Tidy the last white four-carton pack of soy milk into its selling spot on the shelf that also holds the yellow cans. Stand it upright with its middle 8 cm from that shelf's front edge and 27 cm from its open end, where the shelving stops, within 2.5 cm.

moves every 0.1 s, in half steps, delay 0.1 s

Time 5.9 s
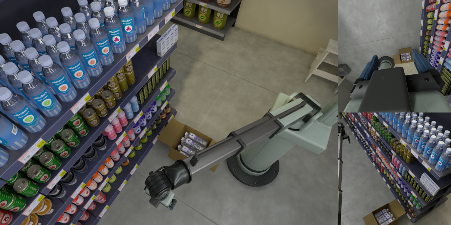C557 R487730295500600500415500553094e507681308

hold
R502500510
R508502527498500502500
R514502550495502503500
R521502569493504504500
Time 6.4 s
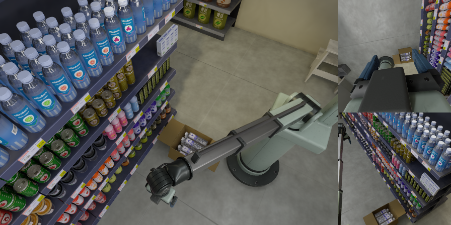C557 R487730297499600500415500553094e508681310

R524500587493504506500
R527500601491504506500
R527502603489502506500
R527504603491502506500
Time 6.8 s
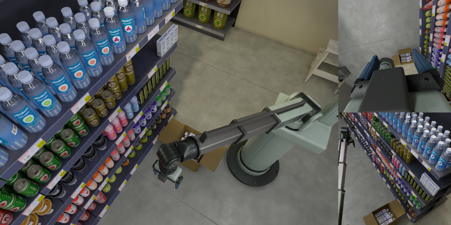C557 R493730318495600493417500556094e515682330

R528502605491504508500
R528502605491504508500
R528502606491504508500
R528502605491504506500
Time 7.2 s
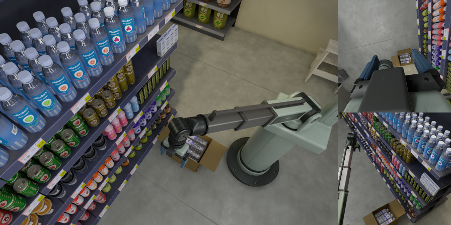C557 R499731337490599487418499557094e526684354

R528502606491504506500
R528502605491504508500
R528502606491504508500
R527502603493504506500
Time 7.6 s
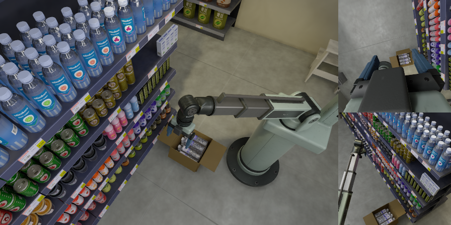C557 R506731362483596479420499560094e536686378

R528502605491504506500
R528502605491504508500
R526502605491504508500
R525502603491504508500
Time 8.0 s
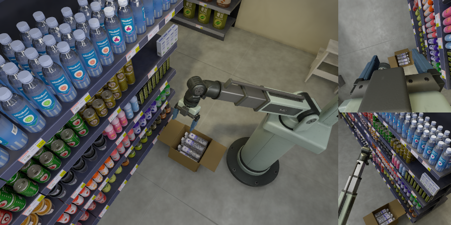C557 R512732384478594474422499562094e545688400

R526502605493504508500
R528502606493504508500
R526502607491504508500
R525502603491504508500
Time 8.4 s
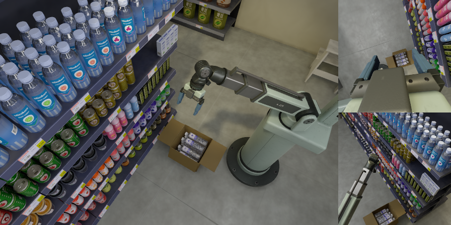C557 R518732407472591468423499564094e555691422

R523500603491504508500
R524500607491504508500
R524502605491504508500
R526502607493504508500
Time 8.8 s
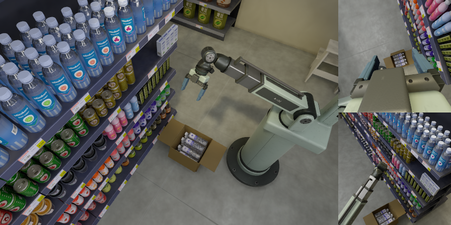C557 R523732429465586463425499566094e564694443

R524502607493504508500
R522502606491504508500
R522502608491502508500
R522500606491502508500
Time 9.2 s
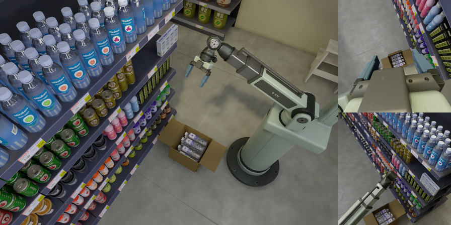C557 R528732452459581459427498569094e571696465

R522500608491504508500
R522500606493504508500
R521502610491504508500
R518502605491504508500
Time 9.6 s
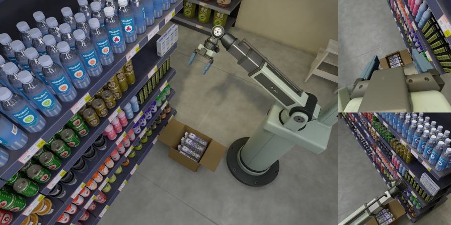C557 R533732475454576455429498570094e578699486

R518502607491504508500
R518500607492502510500
R516500609492502510500
R514500607491504508500
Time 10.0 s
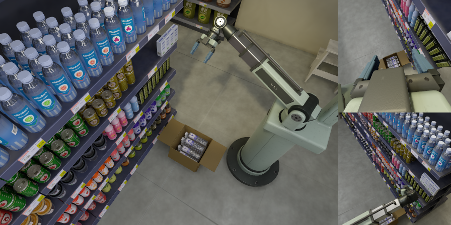C557 R537732498447569450430498572094e584702508

R512500606491504508500
R509502611492502510500
R504500609492502510500
R498500611490502510500
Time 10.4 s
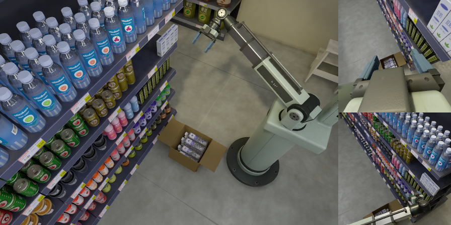C557 R540732521442562447432498573094e588705530

R494500609490500510500
R487500605490498510500
R477502607488498511500
R468500601488498511500
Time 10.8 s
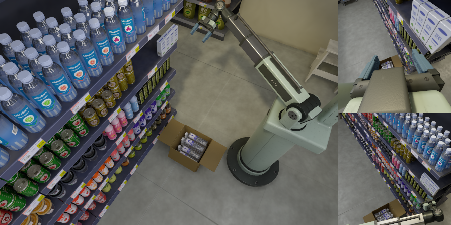C557 R538732544438553442432499573094e588708555

R457500599488498511500
R449498590488496513500
R445500581488494511500
R444500567490494510500
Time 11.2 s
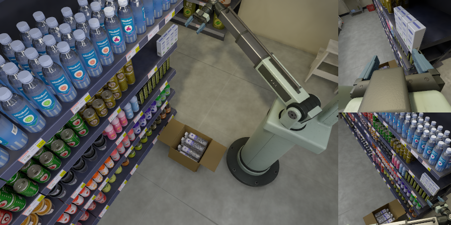C557 R529732565435542436430499571094e581713578

R447500552491496508500
R455500540493496506500
R465500528495496505500
R473500520496498503500
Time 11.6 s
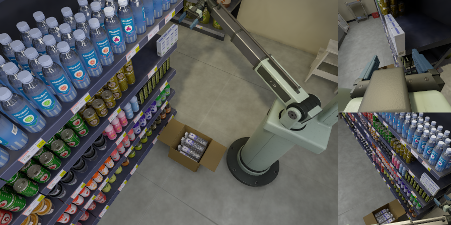C557 R519732575436534431427500568094e570717593

R486500509498500502500
hold
R500500500500500500500
hold
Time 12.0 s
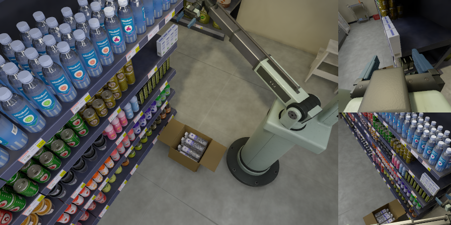C557 R516732577436533431426500568094e566718597

hold
R495500497498494500500
R487500495498486502500
R474500483496478503500
R466500466496476503500
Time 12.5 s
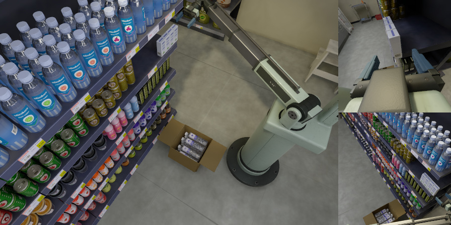C557 R515732577439532427423500564094e564719598

R458500447496480503500
R460500437
R460502435
R465502442
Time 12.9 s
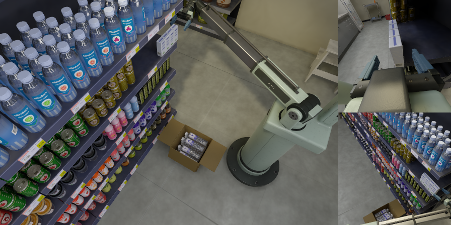C557 R507732567449529419416500554094e551720594

R469502449
R475502458
R479502468
R485500479
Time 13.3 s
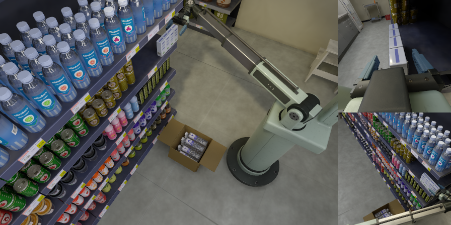C557 R500733556449529419416500554094e545720583

R494500489
R497500495
R500500498500500500493
hold
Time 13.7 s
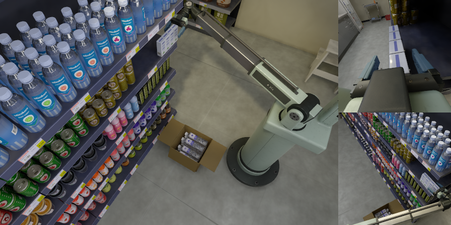C557 R498733553449529419416500554094e544721580

hold
hold
R500500500500500500493
hold
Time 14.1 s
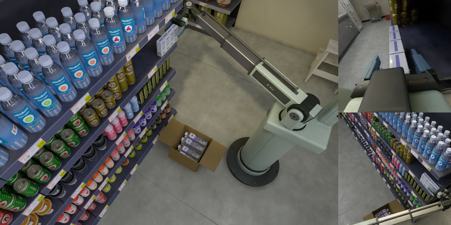C557 R498733552449529419416500554087e544721580

R500500500500500500493
hold
R500500500500500500493
hold
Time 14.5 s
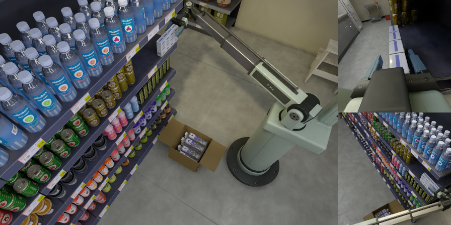C557 R498733552449529419416500554074e544721580

R500500500500500500493
hold
R500500500500500500493
hold
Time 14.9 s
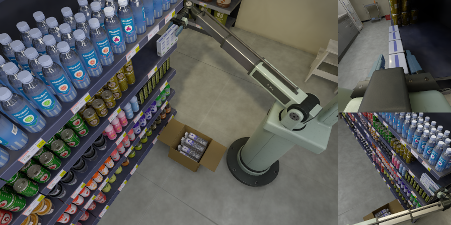C557 R498733552449529419416500554060e544721580

R500500500500500500493
hold
R500500500500500500493
hold
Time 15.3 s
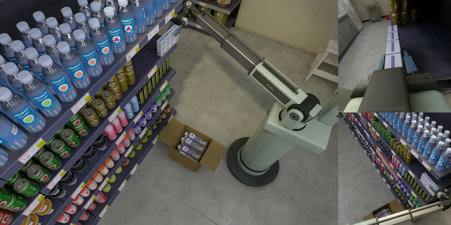C557 R498733553449529419416500554047e544720581

R504500497
R504496497
R504490497500500498493
R504482497500500498504
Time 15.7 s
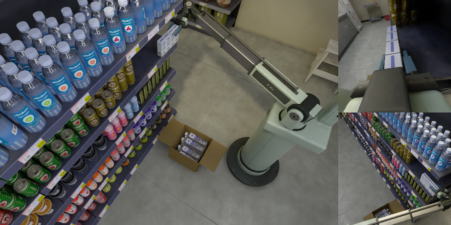C557 R497733553448529420416499554044e544721580

R502478500
R500484502
hold
R500492500
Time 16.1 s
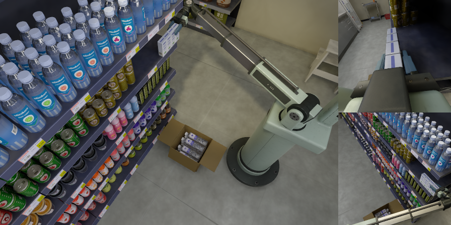C557 R498730553448530420416500554044e544717580

R500494500496500501500
hold
hold
hold
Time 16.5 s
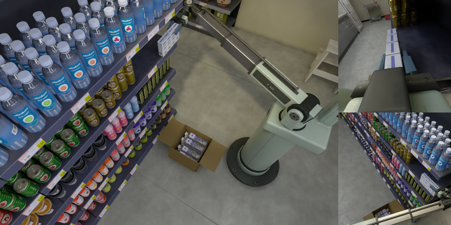C557 R498730553448530420416500554044e544717580

R490496492
R479496480
R464496467
R454498456
